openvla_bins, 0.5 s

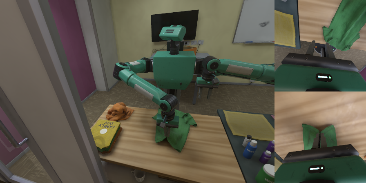R 167 239 724, 8 88 48, -96 -7 28, 4. L 411 32 791, 7 88 48, -96 -7 28, 36. Base. Camera 1458, -7 -88 -48

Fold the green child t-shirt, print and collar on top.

106 93 102 128 128 128 12 128 128 128 128 128 128 83 128 128 128
